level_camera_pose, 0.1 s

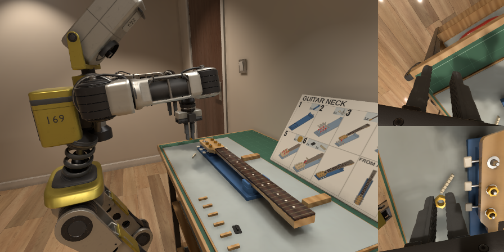R -17 296 929, 0 100 0, 92 0 39, 13. L -109 238 1205, 0 100 1, 88 0 -48, 25. Base. Camera 402, -2 26 97, 100 8 0
R496574482500600500592500539013 L473559551500600501588500452025 B500500500

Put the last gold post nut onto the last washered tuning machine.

R499574485500600500569500573000 L473560551
